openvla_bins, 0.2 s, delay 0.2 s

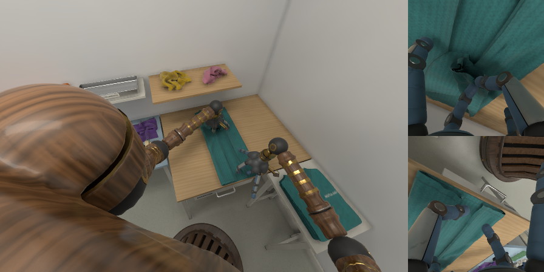R 240 214 893, -35 59 72, -93 -13 -35, 44, tips 0 -32 179, 144 0 159, 0 32 179, -146 0 158. L 70 -68 1143, 0 36 93, -2 93 -36, 0, tips 0 11 174, 116 0 177, 0 -8 173, -116 0 177. Base. Head 35 52. Camera 1698, 0 -61 -79

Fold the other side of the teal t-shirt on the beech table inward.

128 128 128 128 128 128 57 128 128 128 128 128 128 128 128 128 128 128 128 133 119 126 137 130 130 0 128 128 128 128 128 128 128 128 128 128 128 128 128 128 128 128 128
